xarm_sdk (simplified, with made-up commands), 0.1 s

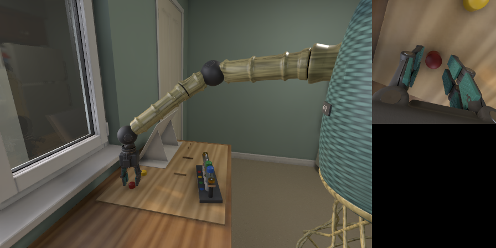R 885 -62 49, -1 0 -100, -92 -40 1, 47. Base. Camera 331 539 563, 39 -88 -28, -91 -41 1
arm.set_servo_cartesian([885.2, -62.1, 48.7, 179.6, 0.0, -66.3])
arm.set_gripper_position(355)
base.move(0.0, 0.0, 0.0)

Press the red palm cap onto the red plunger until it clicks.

arm.set_servo_cartesian([885.4, -62.3, 36.3, 179.7, 0.0, -66.3])
